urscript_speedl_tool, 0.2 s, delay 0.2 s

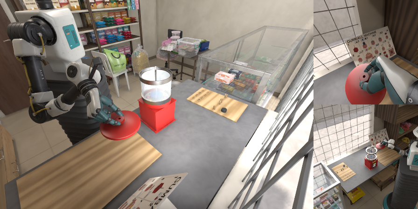R -147 350 376, 71 71 -3, -5 1 -100, 17, tips 14 25 124, 15 68 126, 6 45 63, -10 43 56, -22 41 51. Base. Camera 584, -2 61 79, 100 3 0

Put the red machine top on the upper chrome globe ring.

speedl(in_tool([0.168, -0.107, -0.036, 0.51, 0.03, -0.51]), a=5)
rq_move(251)
set_thumb([0.000, 0.000, 0.000])
set_index([0.000, 0.000, 0.000])
set_middle([0.000, 0.000, 0.000])
set_ring([0.000, 0.000, 0.000])
set_little([0.000, 0.000, 0.000])
set_base([0.000, 0.000, 0.00])
